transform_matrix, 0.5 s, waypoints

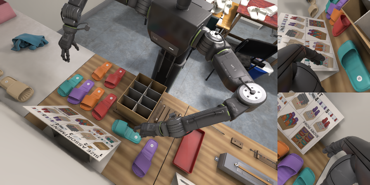R 521 -319 1088, 0 0 -100, 95 32 0, 81, tips 13 -8 104, 20 86 105, 5 87 105, -8 33 56, -18 33 50. L 542 236 972, 13 3 -99, -42 91 -3, 81, tips 12 8 104, 20 -86 105, 6 -87 105, -8 -34 56, -18 -33 49. Base. Camera 759 282 1690, -44 -26 -86, -65 75 11
right matrix: -0.315 0.949 -0.002 0.521 0.949 0.315 0.003 -0.319 0.003 -0.001 -1.000 1.088; gripper: 0.081; thumb: 0.013 -0.008 0.104; index: 0.020 0.086 0.105; middle: 0.005 0.087 0.105; ring: -0.008 0.033 0.056; little: -0.018 0.033 0.050
left matrix: -0.899 -0.418 0.133 0.542 -0.418 0.908 0.029 0.236 -0.133 -0.029 -0.991 0.972; gripper: 0.081; thumb: 0.012 0.008 0.104; index: 0.020 -0.086 0.105; middle: 0.006 -0.087 0.105; ring: -0.008 -0.034 0.056; little: -0.018 -0.033 0.049
base: 0.000 0.000 0.000

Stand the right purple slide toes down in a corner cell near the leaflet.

right thumb: 0.013 -0.008 0.105
left matrix: -0.972 -0.163 0.170 0.551 -0.161 0.987 0.027 0.311 -0.172 -0.002 -0.985 0.891; thumb: 0.012 0.008 0.105; middle: 0.005 -0.086 0.105; ring: -0.008 -0.034 0.055
